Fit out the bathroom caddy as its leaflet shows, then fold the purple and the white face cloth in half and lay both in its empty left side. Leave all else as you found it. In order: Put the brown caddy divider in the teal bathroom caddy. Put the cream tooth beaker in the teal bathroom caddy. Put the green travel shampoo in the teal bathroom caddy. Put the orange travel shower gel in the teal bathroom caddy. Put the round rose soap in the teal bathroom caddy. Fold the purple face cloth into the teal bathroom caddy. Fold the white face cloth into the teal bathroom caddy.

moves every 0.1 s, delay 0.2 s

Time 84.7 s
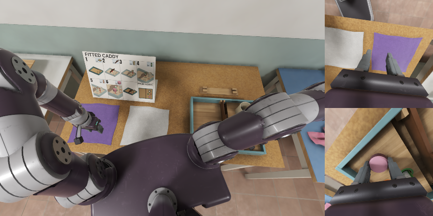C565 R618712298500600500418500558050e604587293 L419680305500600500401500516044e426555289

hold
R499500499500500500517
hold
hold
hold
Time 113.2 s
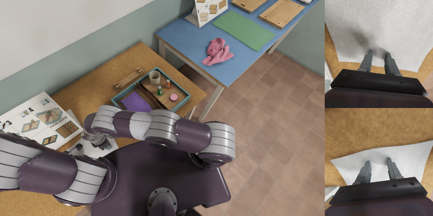C565 R421721297500600500561500421036e461607289 L385721271500600500561500421036e387593270

R501502500500500500490 L501502500500500500490
R502502500500500500490 L501501500500500500490
R502502501500500500490 L501501500500500500491
R502502501500500500492 L501502500500500500491
R502502500500500500492
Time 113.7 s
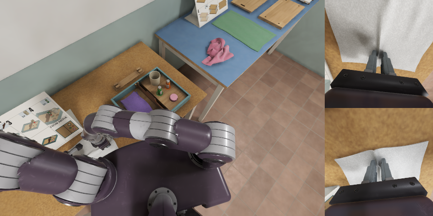C565 R421721298500600500561500421017e461607289 L385721271500600500561500421009e387593270

R503502500500500500495 L502501500
hold
hold
hold
hold
hold
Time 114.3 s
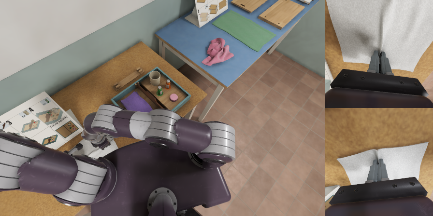C565 R421721298500600500562500421004e461607289 L385721271500600500561500421008e387593270

hold
hold
R503503500 L501502500
hold
R503502500
hold
hold
L502501500
hold
hold
R503503500
hold
R503502500 L501502499
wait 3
L501501500
